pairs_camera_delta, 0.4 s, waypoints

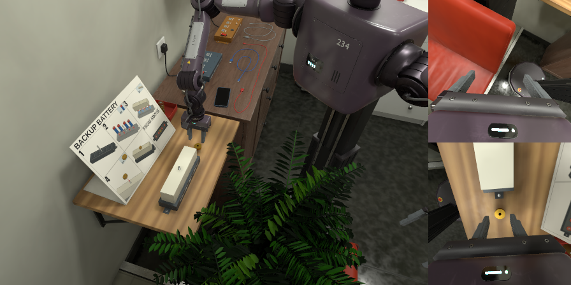R -72 -18 1299, -1 69 72, -95 -23 20, 46. L 557 275 863, -57 59 58, -11 -75 65, 110. Base. Camera 1879, 1 -68 -74

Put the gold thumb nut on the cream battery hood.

R: position x=+2 y=+9 z=+22 rotation rx=+1.3 ry=+0.2 rz=-0.2 | L: position x=+0 y=+0 z=+0 rotation rx=-0.1 ry=+0.0 rz=+0.0 | base forward=+0 left=+0 turn_left=+0.0
